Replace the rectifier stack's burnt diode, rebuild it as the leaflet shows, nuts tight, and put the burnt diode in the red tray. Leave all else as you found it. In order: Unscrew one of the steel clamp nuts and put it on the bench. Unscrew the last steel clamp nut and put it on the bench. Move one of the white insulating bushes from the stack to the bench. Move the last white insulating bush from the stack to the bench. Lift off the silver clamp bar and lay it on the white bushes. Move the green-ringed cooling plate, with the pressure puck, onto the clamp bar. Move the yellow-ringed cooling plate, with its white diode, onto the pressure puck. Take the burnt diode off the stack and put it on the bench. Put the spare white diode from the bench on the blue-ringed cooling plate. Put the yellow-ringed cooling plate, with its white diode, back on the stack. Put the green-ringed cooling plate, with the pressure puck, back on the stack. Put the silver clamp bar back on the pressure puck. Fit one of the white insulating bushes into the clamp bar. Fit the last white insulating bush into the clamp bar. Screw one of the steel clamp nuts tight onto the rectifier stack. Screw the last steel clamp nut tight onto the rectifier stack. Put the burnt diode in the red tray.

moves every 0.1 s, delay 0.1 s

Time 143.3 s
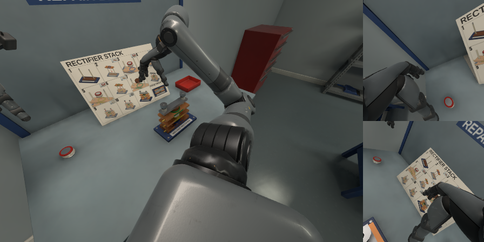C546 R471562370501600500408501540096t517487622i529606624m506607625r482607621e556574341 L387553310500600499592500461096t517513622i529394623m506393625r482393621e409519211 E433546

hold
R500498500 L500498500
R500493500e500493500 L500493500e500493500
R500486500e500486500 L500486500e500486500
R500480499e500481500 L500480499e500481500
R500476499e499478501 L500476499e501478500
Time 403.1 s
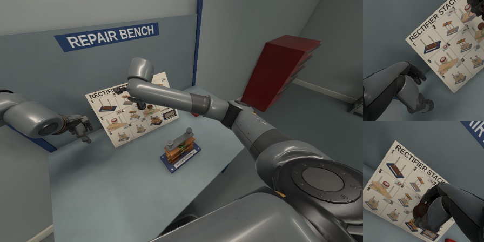C547 R452593366500600500449500586036t517520624i526571625m506572625r487542557e550574325 L399605327500600500547500412053t517489623i527419625m506419624r487460566e375534226 E480547

R546499529500507500500
R546499530500507500500
R546499530500507500500e530494496
R547499530500507500500
R547498530500507500500
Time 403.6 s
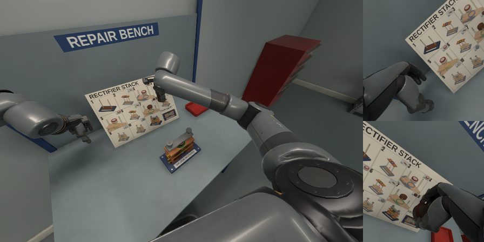C547 R479593383500600500461500592036t517520624i526571625m506572625r487542557e569573323 L399605327500600500547500412053t517489623i527419625m506419624r487460566e375534226 E480547

R547499529500507500500
R547499530500507500500
R546500530500507500500
R546499530500507500500
R547499530500508500500
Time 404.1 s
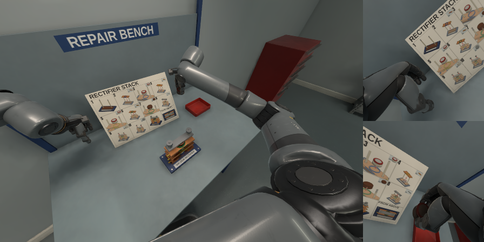C547 R501593398499600500472500596036t517520624i526571625m506572625r487542557e577572320 L399605327500600500547500412053t517489623i527419625m506419624r487460566e375534226 E480547

R545499529500507500500
R542502527501506499500e509494497
R534509521501506499500e507497497
R525517515500505500500e505501497
R515529510
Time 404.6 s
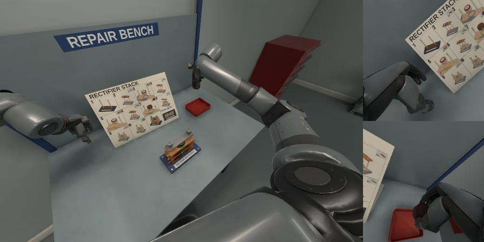C547 R525596413500600500485500599036t517519624i526571625m506572625r487542557e582570318 L399605327500600500547500412053t517489623i527419625m506419624r487460566e375534226 E480547

R508539506
R503546502
R500548500
R500541499
R499530499
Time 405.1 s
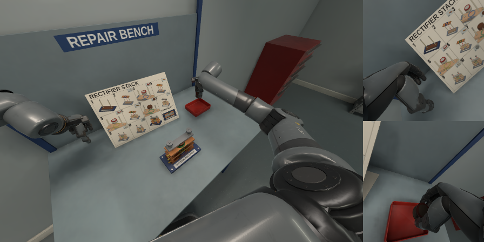C547 R528616415500600499486501599036t517519624i526571625m506572625r487542557e582576316 L399605327500600500547500412053t517489623i527419625m506419624r487460566e375534226 E480547

R500514500
hold
hold
R500499499
hold
hold
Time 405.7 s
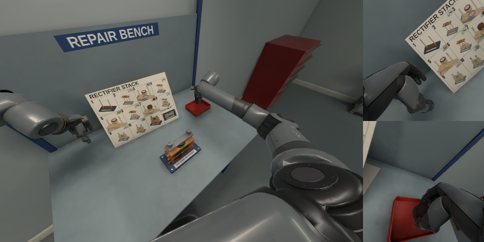C547 R528625415500600499486501599036t517519624i526571625m506572625r487542557e581580315 L399605327500600500547500412053t517489623i527419625m506419624r487460566e375534226 E480547

R500499500
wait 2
R502506504
R503514507500500501500
R502521506
R501524503
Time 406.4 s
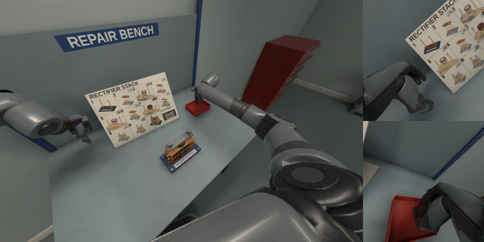C547 R529629417499600499486501599036t517519624i526571625m506572625r487542557e580580315 L399605327500600500547500412053t517489623i527419625m506419624r487460566e375534226 E480547

R501522500
R500517499
R500509500
R501503500
hold
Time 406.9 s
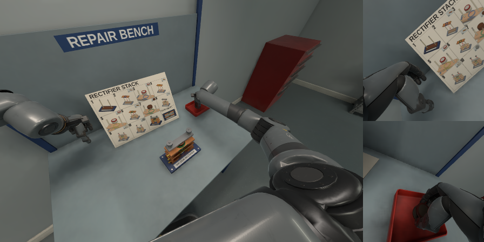C547 R529638418499600499486501599036t517519624i526571625m506572625r487542557e577584315 L399605327500600500547500412053t517489623i527419625m506419624r487460566e375534226 E480547

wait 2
R500501499
R500503500
R499505500
R499505500
R500505499
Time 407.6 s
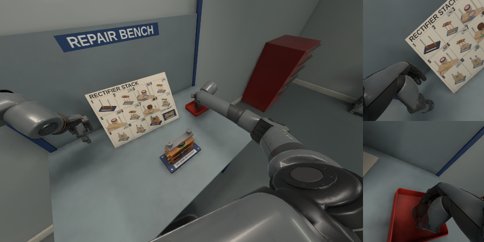C547 R529640418499600499486500599036t517519624i526571625m506572625r487542557e577585314 L399605327500600500547500412053t517489623i527419625m506419624r487460566e375534226 E480547

R501505499
R500505500
R500505500
R500499500
hold
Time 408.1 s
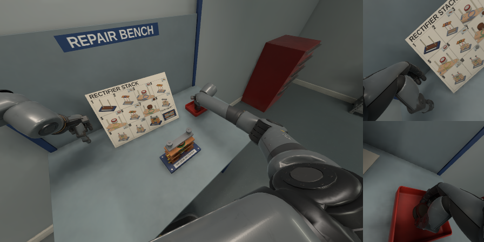C547 R529642418499600500486500599036t517519624i526571625m506572625r487542557e576586315 L399605327500600500547500412053t517489623i527419625m506419624r487460566e375534226 E480547

hold
hold
hold
hold
R500500500t504529492i499485497m500486495r500501499
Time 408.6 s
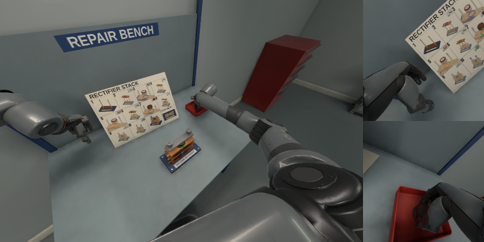C547 R529642418499600499486500599036t517519624i526571625m506572625r487542557e576586314 L399605327500600500547500412053t517489623i527419625m506419624r487460566e375534226 E480547

R500501500t502513498i500493499m500494498
Rt500499500i500501500m500500501r500499500
R500500500m500501500r500499501
Rt500499500i500502500m500502500
R500497499t500499500i500502500
R500487499t500497500i500504500m500504500
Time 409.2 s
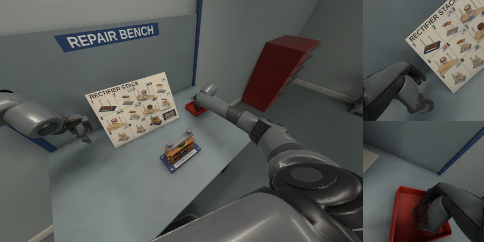C547 R529642418499600499486500599040t517517624i526573625m506574625r487542557e576586314 L399605327500600500547500412053t517489623i527419625m506419624r487460566e375534226 E480547

R500475500t500494500i501506500m500508500r500499504
R500462500t500496500m500506500r500498506
R500454499r500498506
R500451499r500500505
R500454499t500501500m500499500
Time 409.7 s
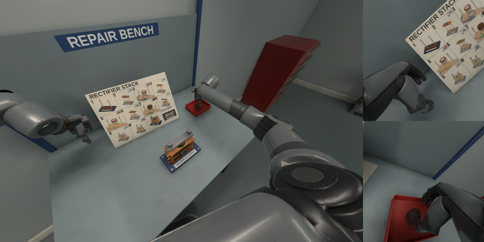C547 R529627418499600500486500599052t517512624i527580625m506581625r487540563e579581315 L399605327500600500547500412053t517489623i527419625m506419624r487460566e375534226 E480547

R500462500r500500502
R500472500
R500486500r500500501
hold
R500500500
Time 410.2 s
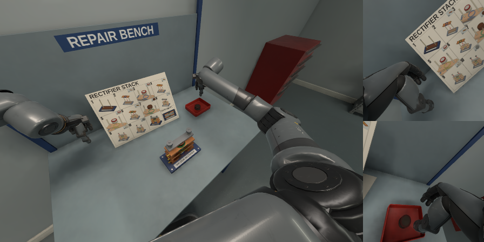C547 R529609418499600500486500599051t517513624i527580625m506580625r487540566e581575317 L399605327500600500547500412053t517489623i527419625m506419624r487460566e375534226 E480547

hold
hold
hold
hold
hold
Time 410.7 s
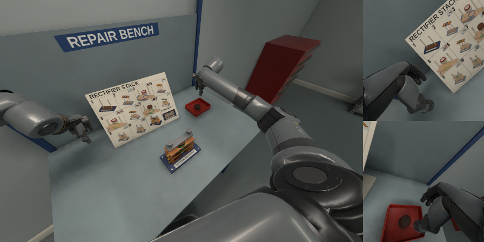C547 R529609418499600499486500599051t517513624i527580625m506580625r487540567e581575317 L399605327500600500547500412053t517489623i527419625m506419624r487460566e375534226 E480547

hold
hold
hold
hold
hold
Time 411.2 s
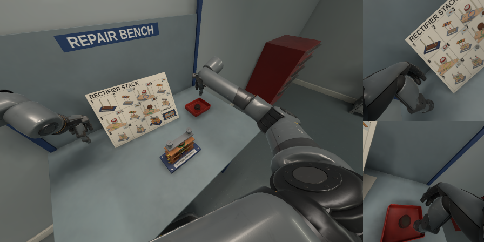C547 R529609418499600499486500599051t517513624i527580625m506580625r487540567e581575317 L399605327500600500547500412053t517489623i527419625m506419624r487460566e375534226 E480547

done
